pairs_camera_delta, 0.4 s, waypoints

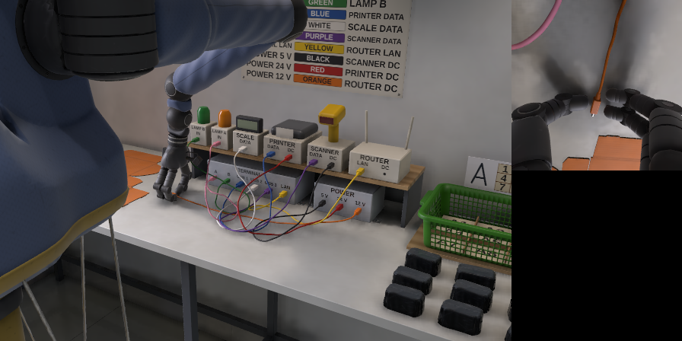R -260 82 1661, -12 92 37, -44 28 -85, 24, tips 0 -24 159, 15 23 159, -15 23 160. Base. Camera 662, 0 -94 -35

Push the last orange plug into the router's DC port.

position x=+1 y=+2 z=+1 grip=-4 thumb thumb_x=+0 thumb_y=+3 thumb_z=+0 index index_x=+0 index_y=-3 index_z=+1 middle middle_x=+0 middle_y=-5 middle_z=+0 | base forward=+0 left=+0 turn_left=+0.0
